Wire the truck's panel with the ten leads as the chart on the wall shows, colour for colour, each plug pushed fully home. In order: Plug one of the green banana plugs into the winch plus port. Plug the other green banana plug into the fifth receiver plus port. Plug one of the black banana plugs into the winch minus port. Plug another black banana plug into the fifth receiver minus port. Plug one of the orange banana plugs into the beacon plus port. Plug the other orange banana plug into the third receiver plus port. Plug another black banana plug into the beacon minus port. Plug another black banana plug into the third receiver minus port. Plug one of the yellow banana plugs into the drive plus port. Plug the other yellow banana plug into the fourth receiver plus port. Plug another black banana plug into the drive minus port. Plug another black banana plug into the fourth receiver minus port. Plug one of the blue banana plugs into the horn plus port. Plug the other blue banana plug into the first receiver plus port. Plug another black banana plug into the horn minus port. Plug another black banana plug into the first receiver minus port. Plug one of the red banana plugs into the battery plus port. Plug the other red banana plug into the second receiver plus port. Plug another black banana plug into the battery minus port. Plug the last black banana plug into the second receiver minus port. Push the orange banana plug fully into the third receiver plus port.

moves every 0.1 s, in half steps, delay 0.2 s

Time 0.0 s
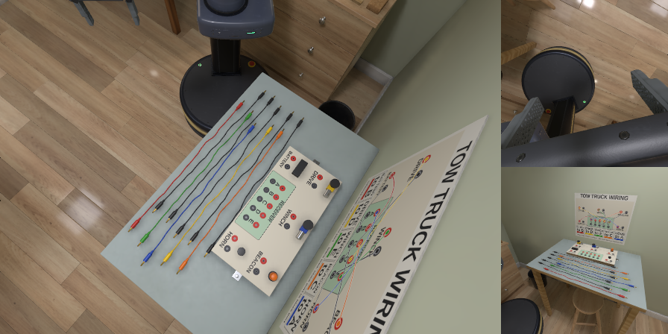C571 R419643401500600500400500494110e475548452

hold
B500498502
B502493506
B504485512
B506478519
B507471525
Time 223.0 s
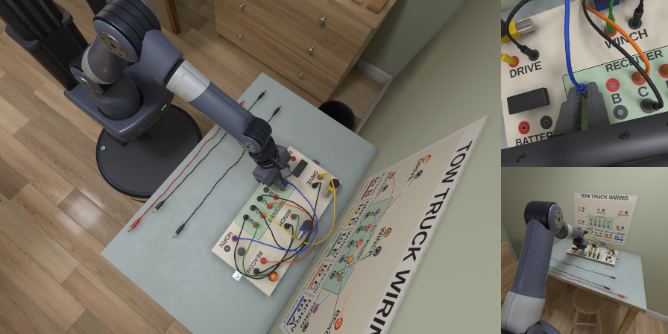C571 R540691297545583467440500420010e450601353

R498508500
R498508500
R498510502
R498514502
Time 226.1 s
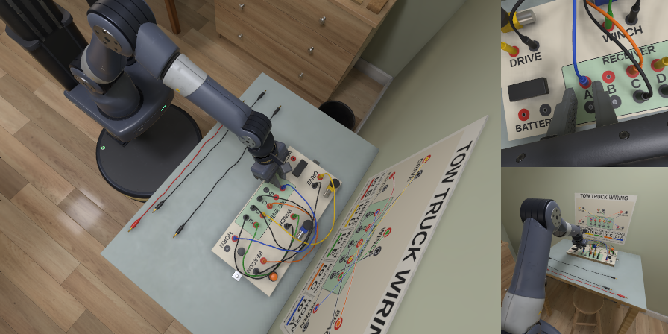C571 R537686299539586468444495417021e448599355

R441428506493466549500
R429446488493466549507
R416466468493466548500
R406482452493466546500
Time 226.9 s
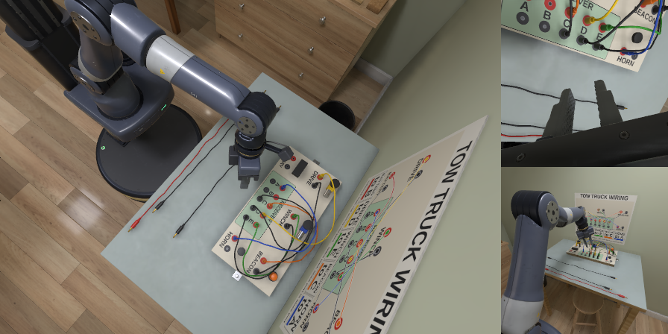C571 R506666292492594466505467406028e441594356

R401500441494470544500
R401500441494470544500
R403502442494470544500
R405506442492470543500
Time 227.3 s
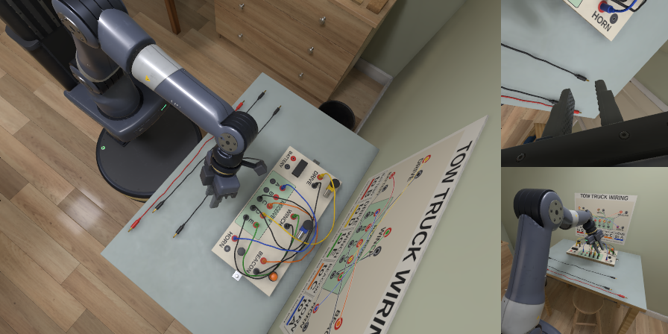C571 R485666279471586459536469412028e437593354

R412524449491468545500
R425546457493466548500
R453572473493468546500
R478590487492472539500
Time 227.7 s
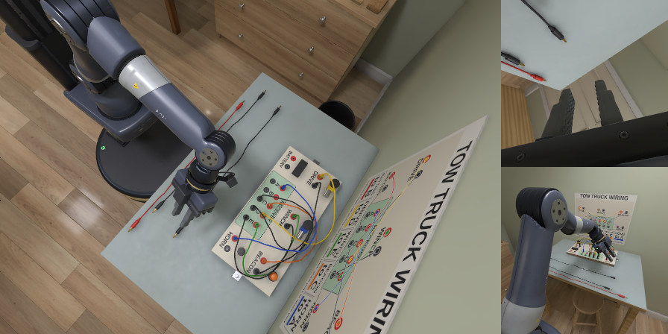C571 R465670268456572446563482425028e434592351

R494590497494478527500
R498578502497486518500
R498558502
R498538500
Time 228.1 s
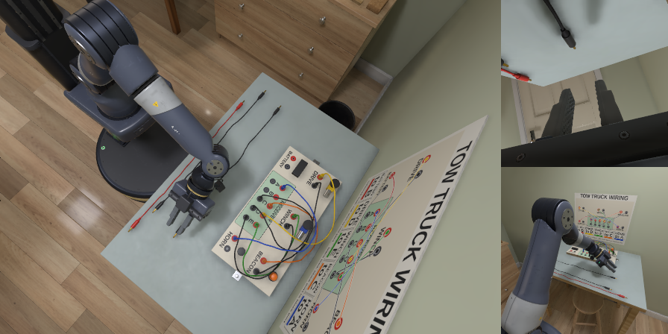C571 R461688265451557435579498439028e441598346

R498518502500500500500
R498506502
hold
hold
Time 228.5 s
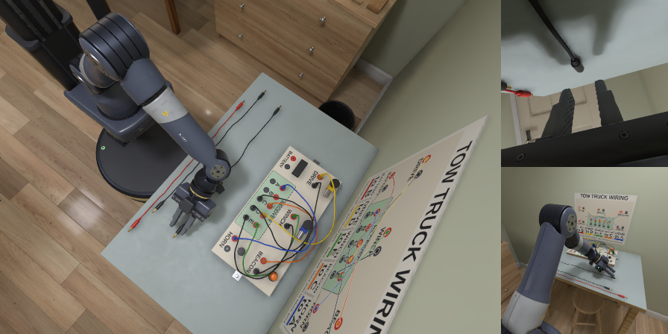C571 R461695265450556434580500440028e445602343

R500508500500500500485
R500520500
R498526502
R498526502
R498522500
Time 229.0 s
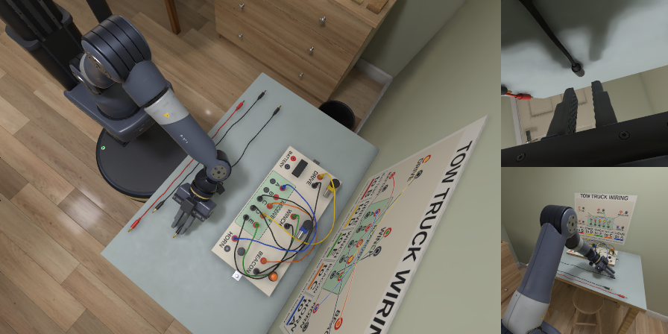C571 R461697265450556434580500440016e446603342

R500516500500500498500
hold
R498502502
R498500502500500500487
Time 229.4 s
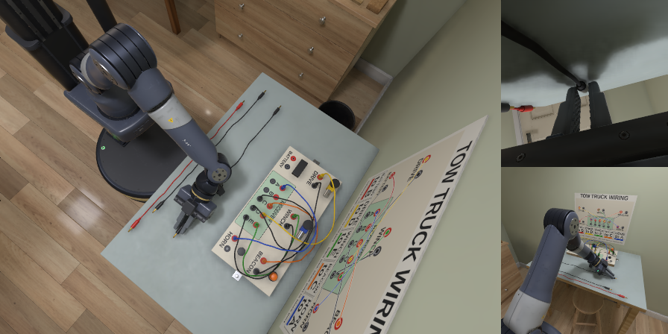C571 R461702265450556434580500440013e448606340

R498500500
hold
hold
hold
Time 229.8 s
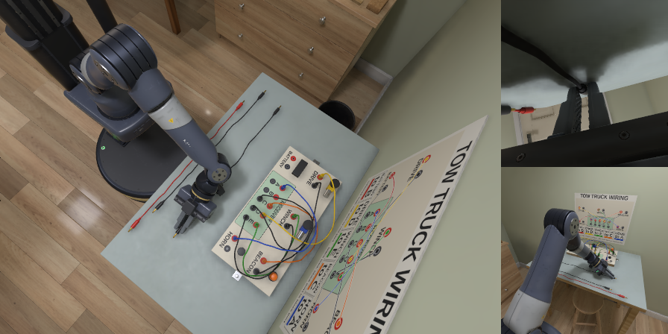C571 R461703265450556434580500440011e448606340

hold
R498482498
R493464493500502498500
R478456473503506492500
R461460450504508486500
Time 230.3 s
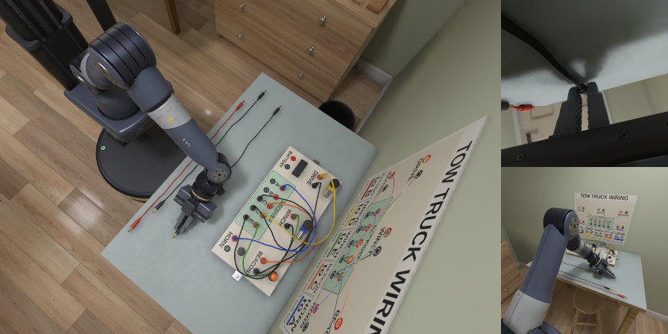C571 R461700265450556434580500440010e448605341

R444472427505512480500
R435484416505514477500
R443482417506516473500
R462470430509520469500
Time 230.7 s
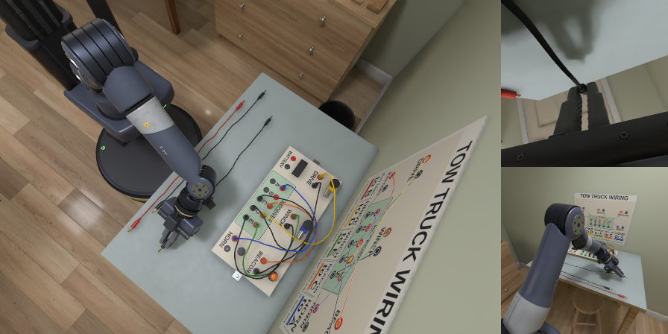C571 R452693252452564440574493433010e439601338

R503456466509524463500
R542452504510524459500
R555462522510526457500
R551478522512528457500
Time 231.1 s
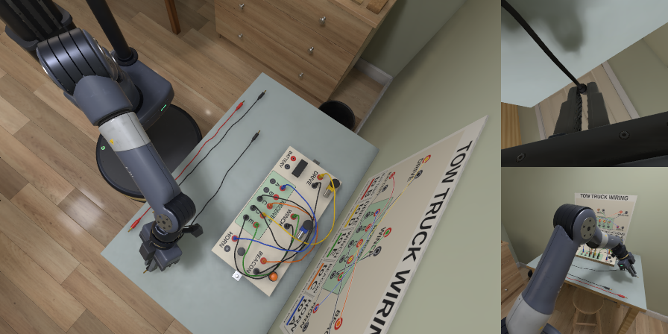C571 R448686241462579452559480422010e431601332

R547488521514528458500
R546492521513528455500
R544496520513528455500
R542498518513526455500
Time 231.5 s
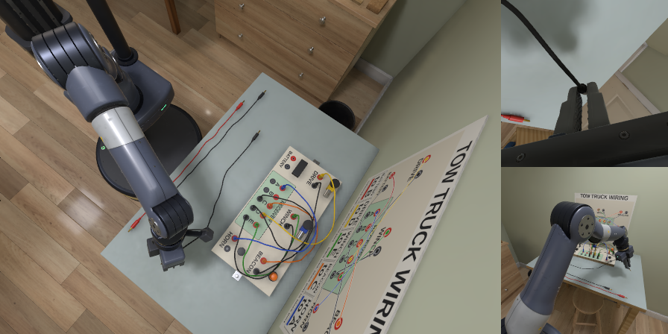C571 R459682245481592465534473410010e429599334

R542498518513526455500
R542498520513528455500
R542500520513528455500
R542500518513528455500
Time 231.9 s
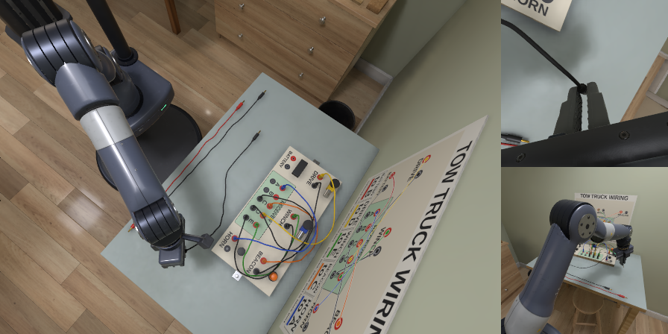C571 R469681249507597475505475403010e426598334

R544502518510528457500
R548508519510526457500
R554520518512524459500
R557530512511522463500
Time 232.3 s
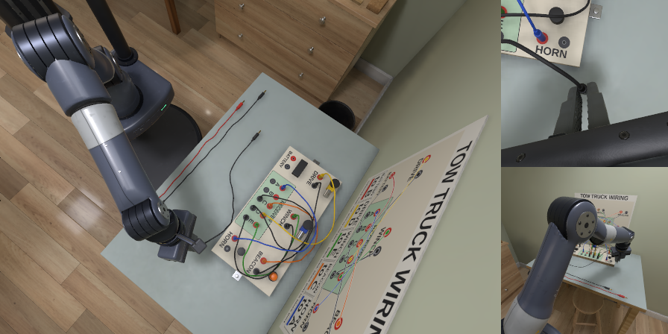C571 R479682253534592479478486404010e423596335

R559534498506516475500
R555530486502508486500
R543520482
R529508484
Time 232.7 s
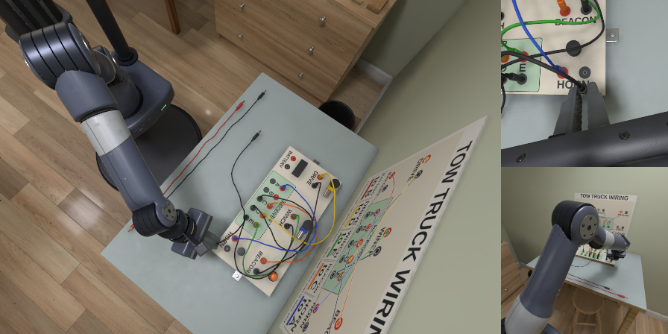C571 R491689254551583479462499407010e425598333

R513500492
hold
R498498500
hold
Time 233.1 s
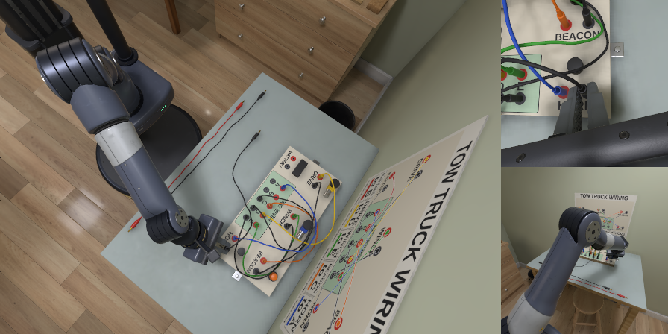C571 R497691251552583479462500407010e429603329

hold
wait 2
R497498504
R497500504
R497502504
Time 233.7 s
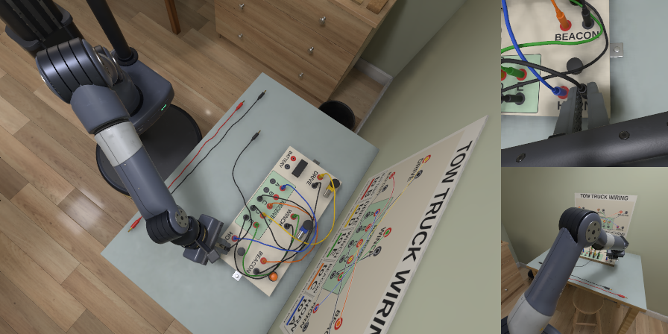C571 R497691251552583479462500407010e429603329

R500506502
R500506502
R500506500
R498506500
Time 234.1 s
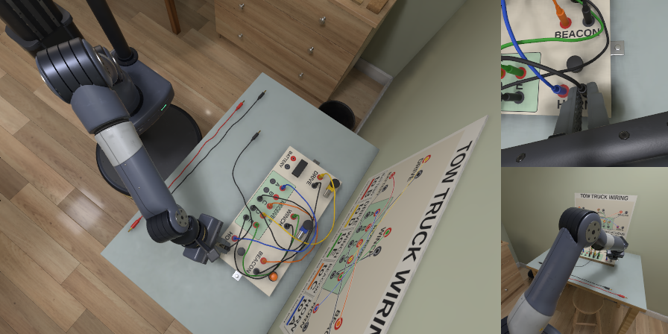C571 R497692251552583479462500407010e429603329

R498508502
R498510502
R498514502
R498518502502500502500
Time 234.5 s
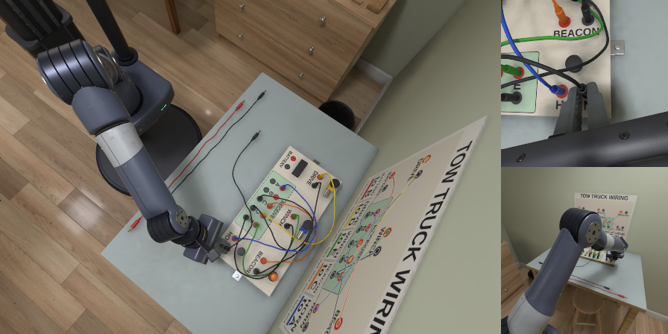C571 R497693251552583478462499407010e430603328

R498518502
R498520502503500505500
R498524502
R497526504
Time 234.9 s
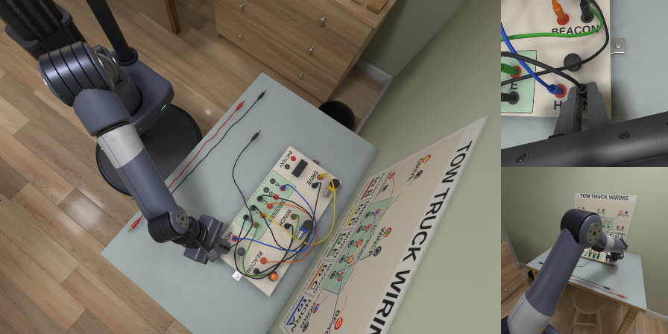C571 R497695251552583478462500408010e430604328

R497520504501500504500
R497522504
R497520504
R497512504
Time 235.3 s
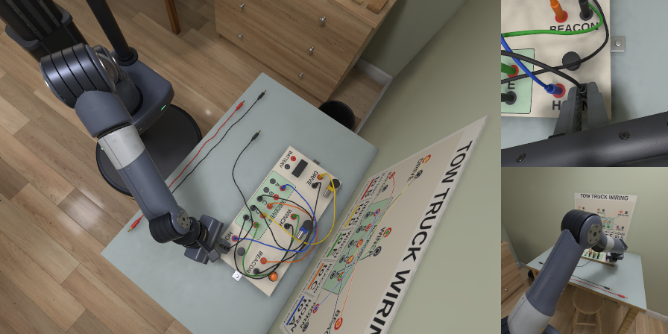C571 R497696251551583478462500408010e430605327

R498504502502500502500
R498498502502500500500
R498496502
R498494502500500500500
hold
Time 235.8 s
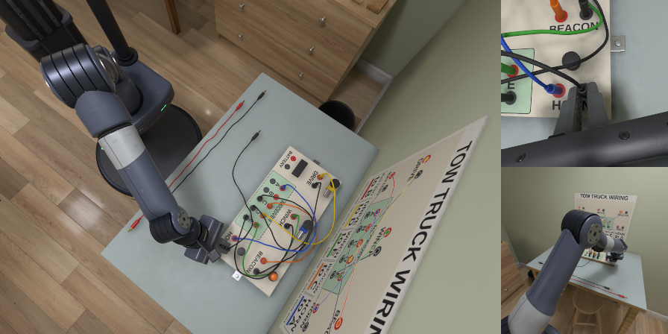C571 R497696251551583479462500408010e430604327

hold
R498496502
R498498502500500500511
hold
hold
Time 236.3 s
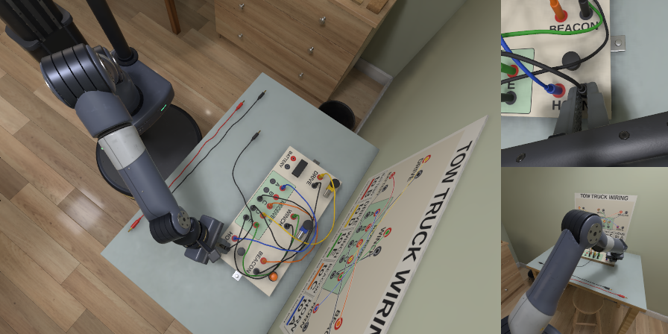C571 R497696251551583479462500408010e430604327

R500500500
R498498500
R491484505
R483466508504502501500
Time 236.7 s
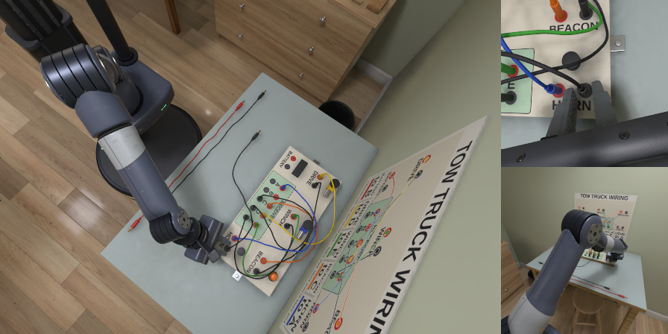C571 R497696251551583479462500408021e430604327

R474446510514510504500
R468434514523520505500
R465422517533528509500
R465420521541532512500
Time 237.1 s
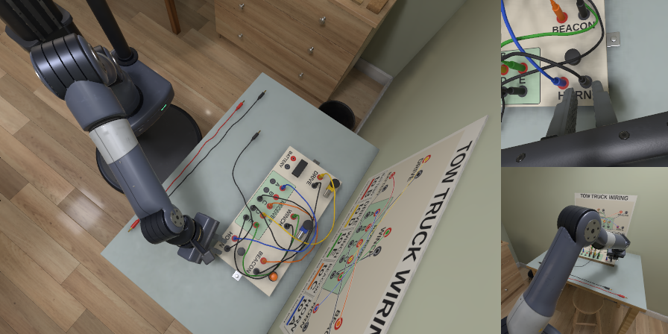C571 R493687253549586482457506410021e428601330

R473428532543534512500
R487438549545536513507
R506456570543534512500
R520474586541532512500
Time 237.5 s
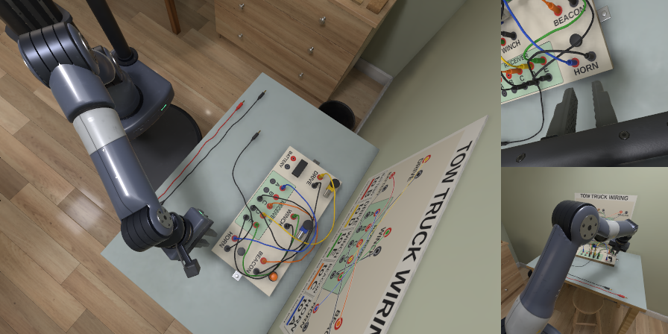C571 R486671259539592498435526428021e425598333

R533486596539530510500
R540494599537530509500
R542498601535528509500
R542500601535526509500
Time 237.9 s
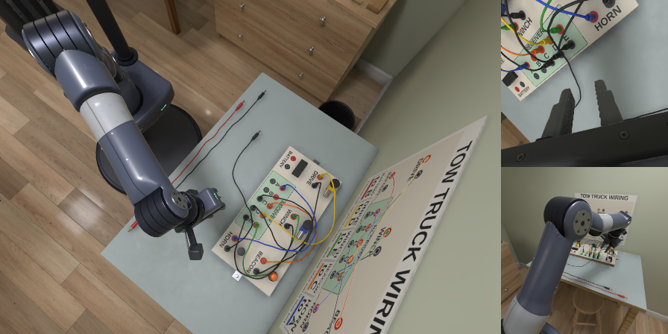C571 R492666277533593516418537456028e427596337

R542498599535526509500
R542498599533528509500
R542498601533528509500
R540500599533526509500
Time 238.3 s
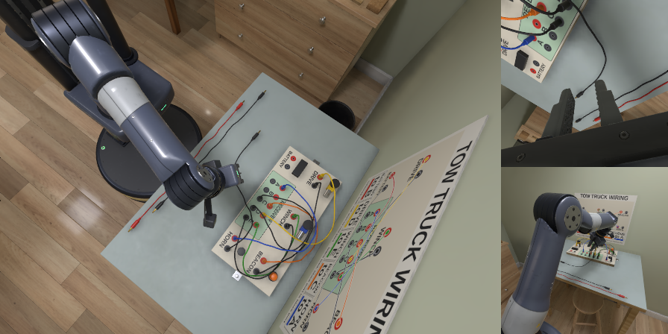C571 R501666299532589533409538485028e430594342

R540500599535526509500
R540498599535528507500
R541502597535530507500
R539510595537530509500
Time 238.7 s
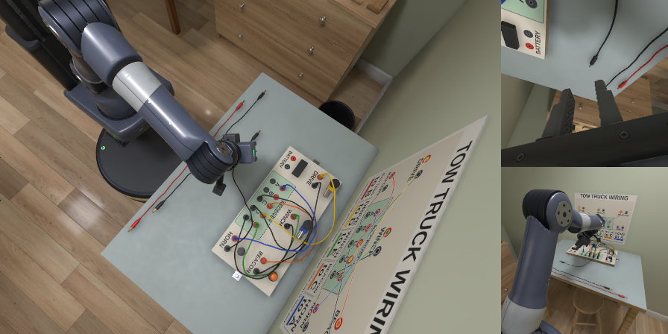C571 R511666321534581548406532513028e433593348

R535530582539532510500
R527552565541534510500
R515574538539532510500
R504586513533528509500
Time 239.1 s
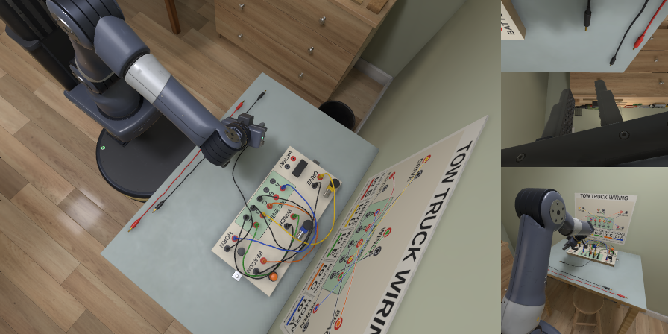C571 R519671340542568560411517542028e435592352

R500584500525520506500
R498568498514512502500
R496552499
R498534500
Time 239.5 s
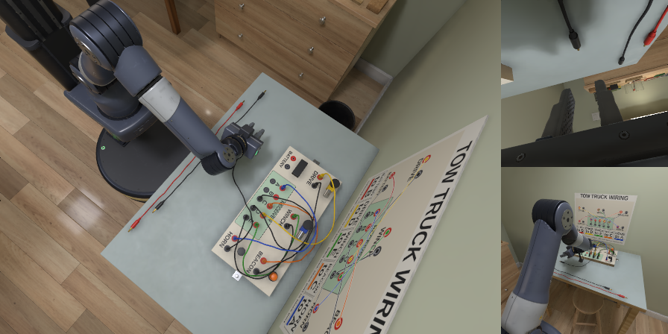C571 R521689343550556566420501560028e442599346

R498516500500500500500
R498504500
hold
hold
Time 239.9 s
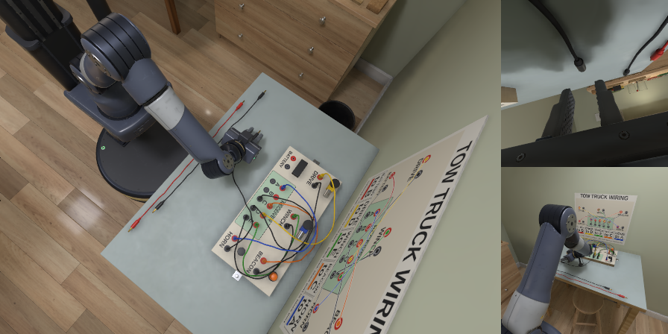C571 R521695343550556566421500561028e446602343

R497508504500504500486
R497518508498508500500
R497524506
R500524502
R500522500
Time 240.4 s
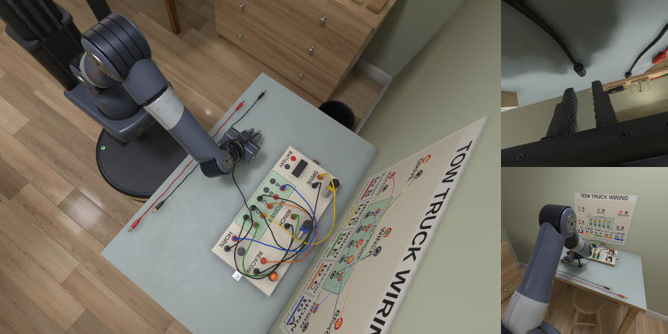C571 R521697344552556564422500563017e446603343

R498516500
R498508500
hold
R498500502
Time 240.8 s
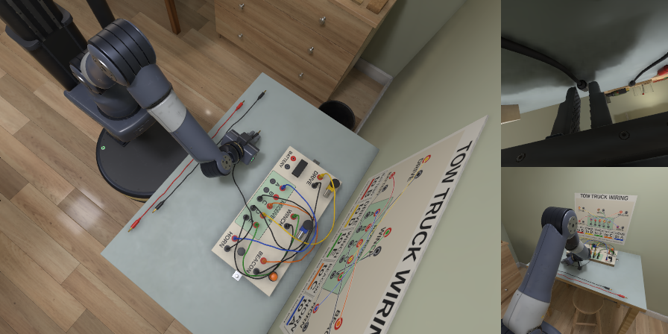C571 R521702344553556564423500563014e448605342

R498500502500500500486
hold
hold
hold
